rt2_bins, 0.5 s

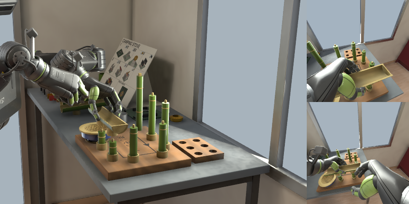R 384 -258 246, -4 64 -77, 100 6 0, 34, tips 15 22 125, 24 71 126, 6 71 126, -10 40 66, -21 39 59. L 469 -130 157, 26 -48 -84, -87 -49 1, 45, tips 14 -16 124, 21 -76 125, 4 -75 125, -12 -73 121, -28 -75 109. Base. Camera 699 -1471 582, -6 96 -27, 100 7 2

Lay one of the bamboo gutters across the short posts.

0 128 128 128 128 128 128 165 128 128 128 128 128 128 128 128 128 128 128 128 128 128 128 128 129 115 123 126 129 176 128 128 128 128 128 128 128 128 128 128 128 128 128 128 128 128 128 128
